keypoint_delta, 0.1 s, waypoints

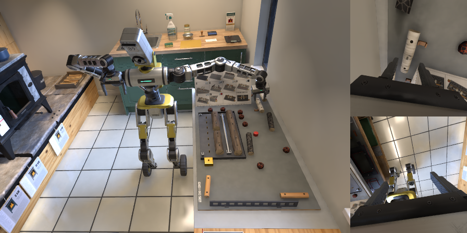R -429 699 1225, 0 100 0, -100 0 5, 110. L 525 947 1414, 13 97 20, -99 12 6, 54. Base. Camera 1037, -5 60 80, 100 9 0

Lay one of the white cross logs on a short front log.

R499500501 L500503499502500500501500500 B500500500
